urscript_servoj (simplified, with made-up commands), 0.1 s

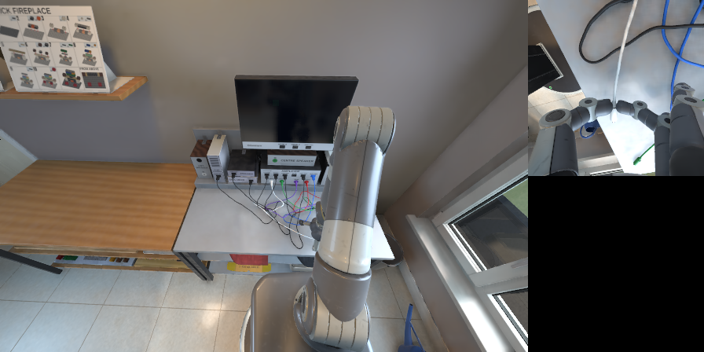R joints 13 41 -6 138 -3 1 8, 376 -132 40, 0 -8 -100, 92 -39 3, 4, tips 0 -17 159, 30 104 173, 0 10 161, -30 97 175. Torso joints 812. Base. Camera 20 153 921, 68 -3 -74, -4 -100 0
servoj([0.2292, 0.7086, -0.1093, 2.3999, -0.0575, 0.0146, 0.1414])
rq_move(249)
set_thumb([0.000, -0.017, 0.159])
set_index([0.030, 0.104, 0.173])
set_middle([0.000, 0.010, 0.161])
set_ring([-0.030, 0.097, 0.175])
set_torso([0.812])
set_base([0.000, 0.000, 0.0000])

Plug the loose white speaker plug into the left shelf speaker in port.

servoj([0.3316, 0.7041, -0.1038, 2.3915, -0.1102, 0.0204, 0.0849])
rq_move(255)
set_thumb([0.000, -0.009, 0.154])
set_index([0.030, 0.107, 0.170])
set_middle([0.000, -0.003, 0.153])
set_ring([-0.030, 0.095, 0.176])
set_base([0.000, 0.000, -0.0001])
